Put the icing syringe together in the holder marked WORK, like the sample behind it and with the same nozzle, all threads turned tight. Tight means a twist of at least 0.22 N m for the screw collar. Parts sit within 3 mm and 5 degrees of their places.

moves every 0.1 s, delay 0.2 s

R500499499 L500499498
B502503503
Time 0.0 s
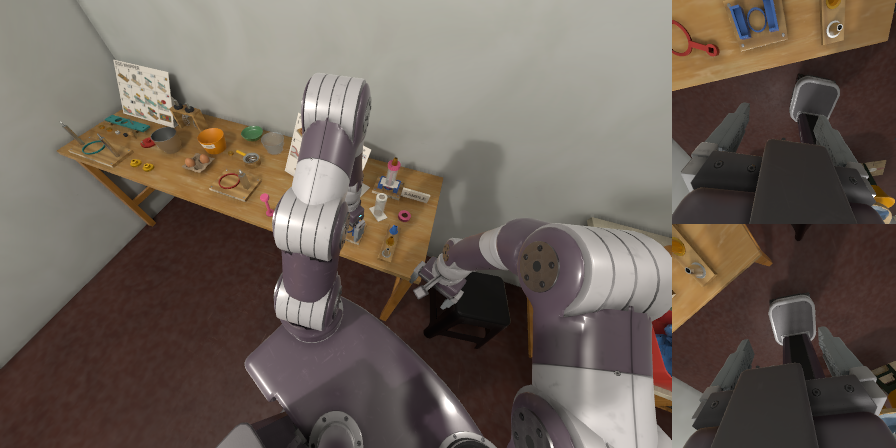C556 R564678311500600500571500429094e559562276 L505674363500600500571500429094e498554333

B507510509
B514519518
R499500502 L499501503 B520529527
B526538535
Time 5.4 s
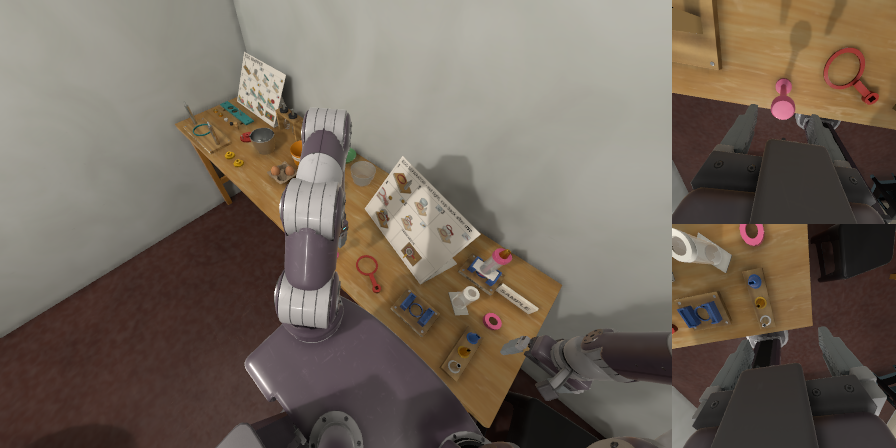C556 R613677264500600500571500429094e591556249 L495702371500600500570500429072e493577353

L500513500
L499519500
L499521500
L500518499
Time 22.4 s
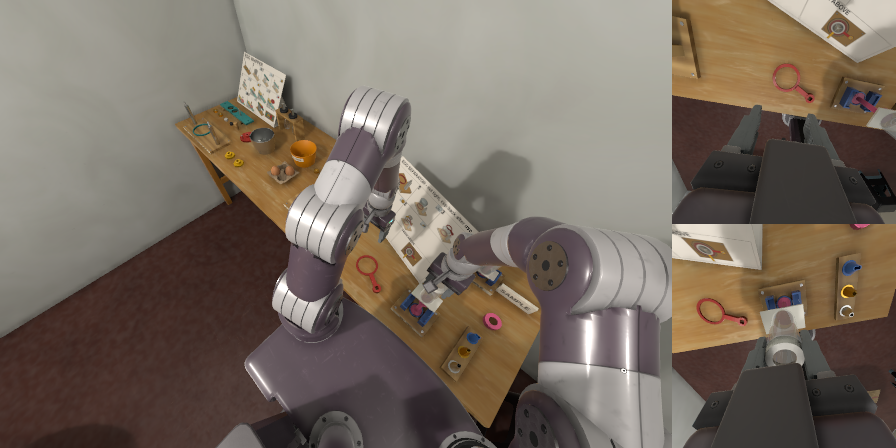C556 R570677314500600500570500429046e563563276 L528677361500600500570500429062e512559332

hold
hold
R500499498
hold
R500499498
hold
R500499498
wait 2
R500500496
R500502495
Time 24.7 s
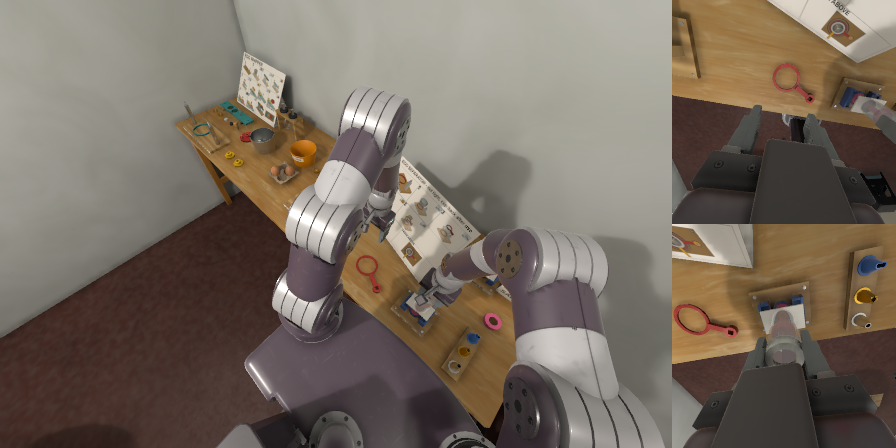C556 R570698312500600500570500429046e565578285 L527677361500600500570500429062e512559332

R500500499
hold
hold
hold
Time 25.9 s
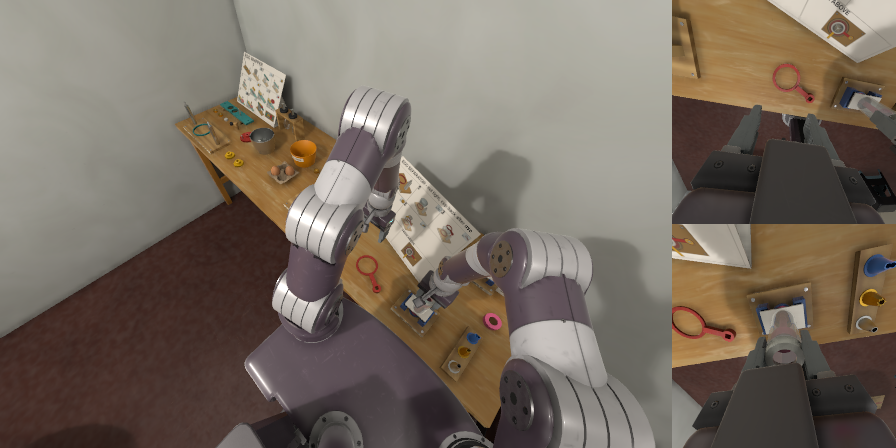C556 R570702313500600500570500429046e565581287 L527677361500600500570500429062e512559332

R500499499
hold
hold
hold
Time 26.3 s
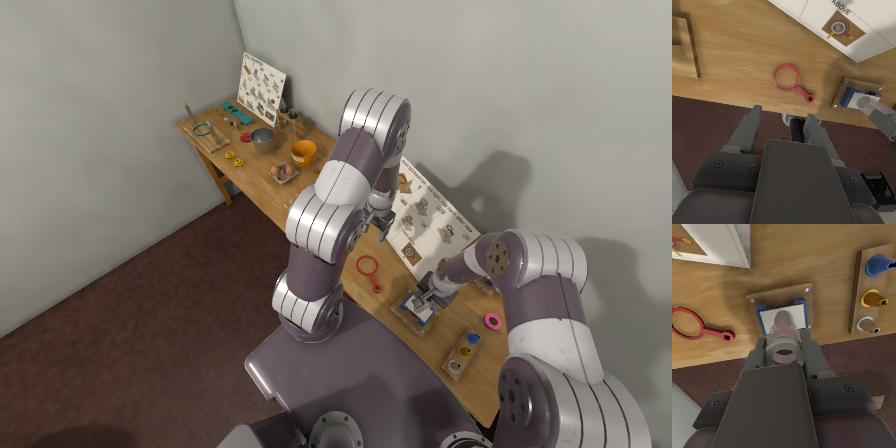C556 R570703313500600500570500429046e565582287 L528677361500600500570500429062e512559332

hold
hold
hold
R500497499
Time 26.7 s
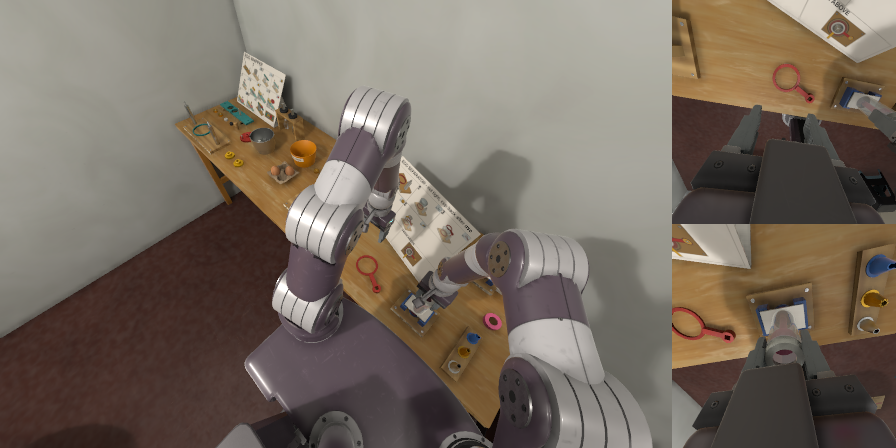C556 R570703313500600500570500429046e565582287 L527677361500600500570500429062e512559332

R500495499
R500495498
R500496498
hold
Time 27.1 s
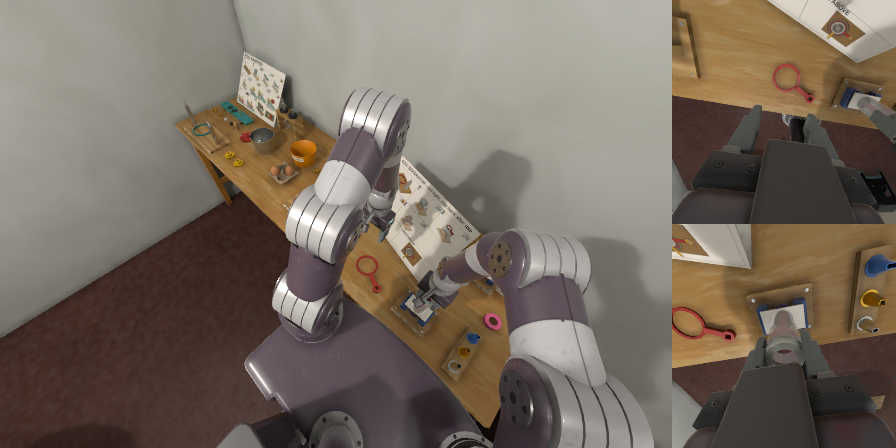C556 R570702313500600500570500429046e565582287 L527677361500600500570500429062e512559332

hold
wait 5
R499500499500499500500
R499502499
R499503499
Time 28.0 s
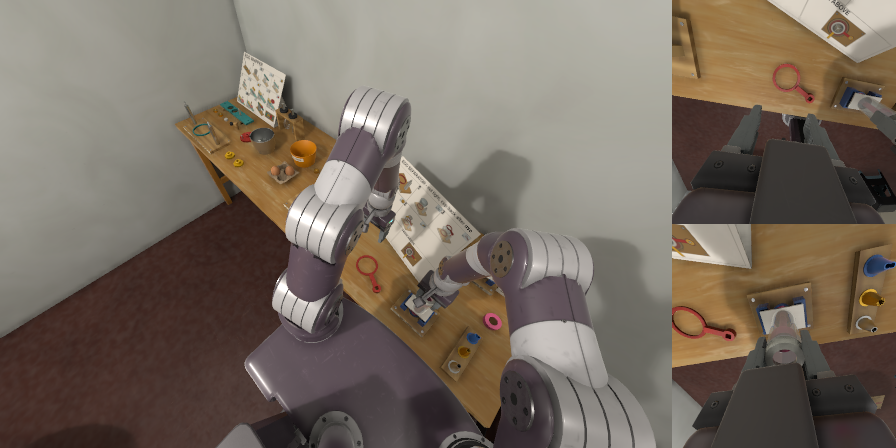C556 R570702313500600500570500429046e565581286 L527677361500600500570500429062e512559332

R500504499
R500504499
R500504499
R500504499
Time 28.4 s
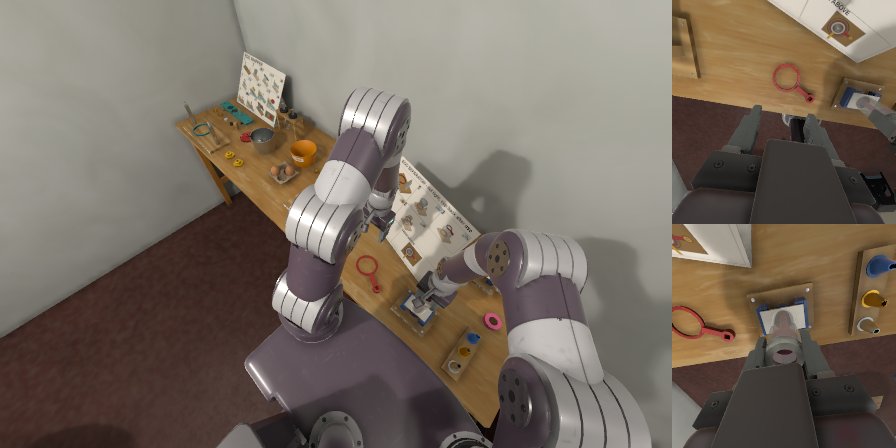C556 R570704313500600500571500429046e565582287 L527677361500600500570500429062e512559332

R500504498
R500503498
hold
R500499499
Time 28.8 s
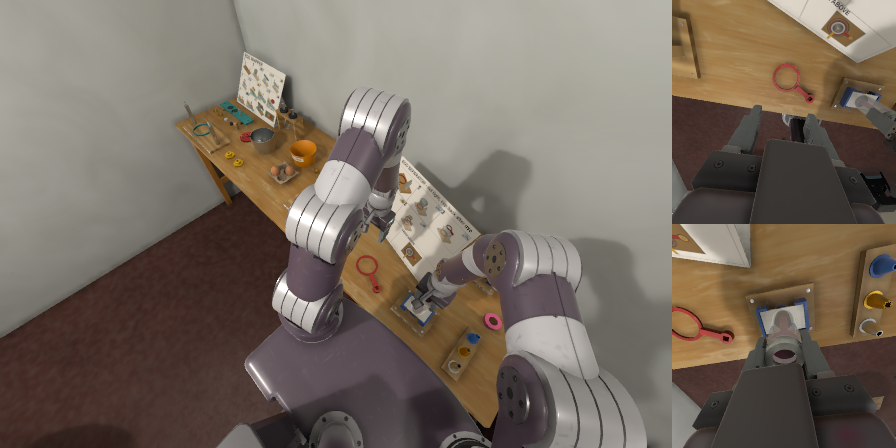C556 R570706313500600500571500429046e565584288 L527677361500600500570500429062e512559332

hold
hold
hold
hold
hold
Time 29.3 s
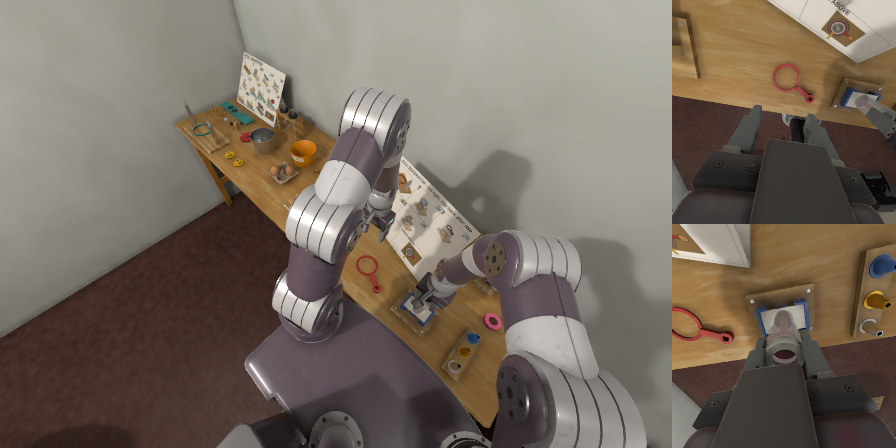C556 R570706313500600500571500429046e565584288 L527677361500600500570500429062e512559332

R500499498500500500524
hold
hold
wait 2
R500495499
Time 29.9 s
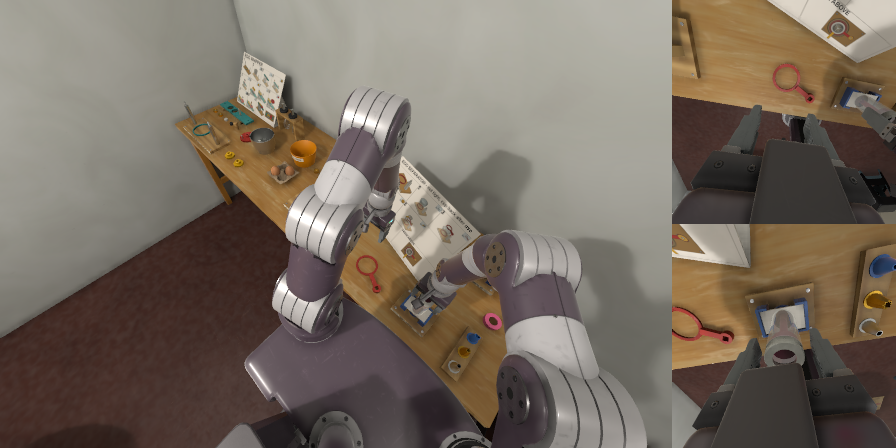C556 R570706313500600500571500429070e565584288 L527677361500600500570500429062e512559332

R500488499501500500486
R500477499
R500465498
R505463494
R512469487
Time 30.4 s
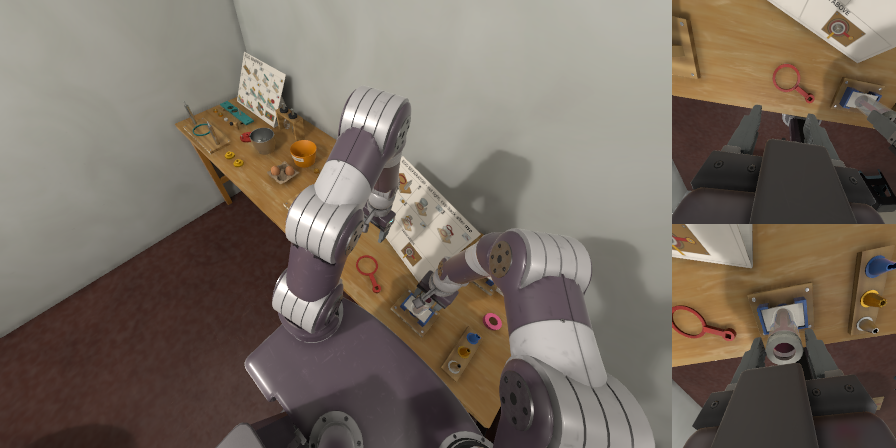C556 R570701313500600500571500429056e565580286 L527677361500600500570500429062e512559332

R521483477
R528498470
R529508469
R526512473
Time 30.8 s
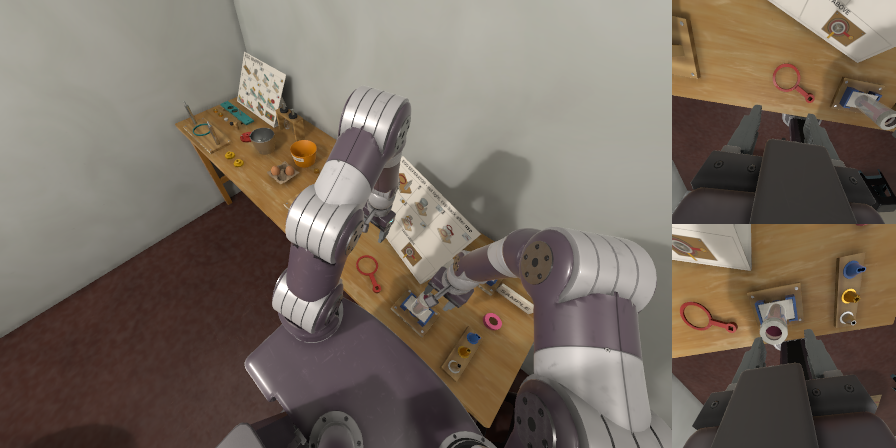C556 R575688308500600501571501429056e567569279 L528677361500600500570500429062e512559332

R520513477
R516512482
R517514480
R523519475
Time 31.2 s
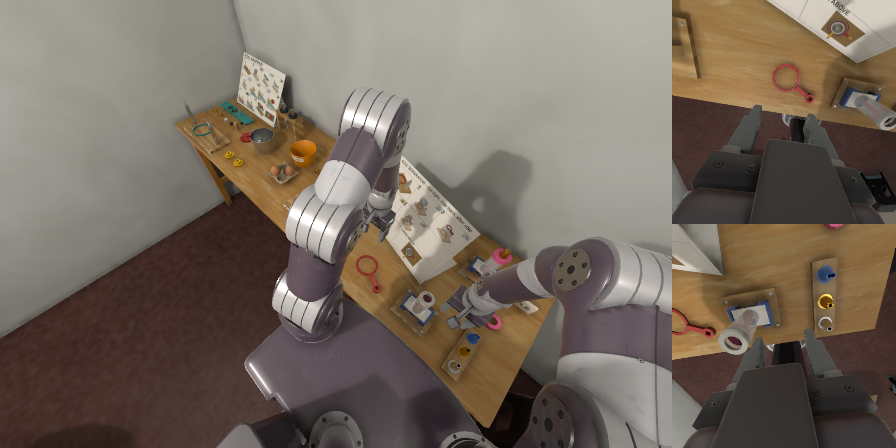C556 R585693297499600501571501429056e576571276 L527677361500600500570500429062e511559332

R527525471
R529529469
R524531473
R518531480
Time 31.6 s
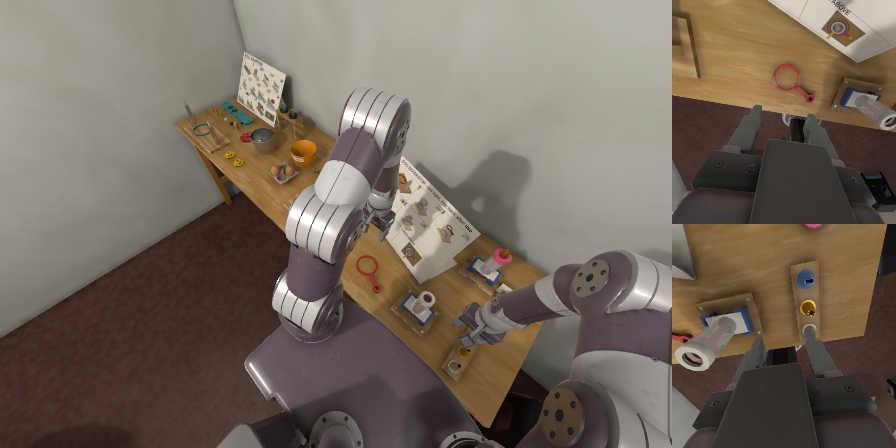C556 R595701288500600500571501429056e586577274 L528677361500600500570500429062e512559332

R510527487
R504521494
R500513498
R499506499e499507498 Le501501501
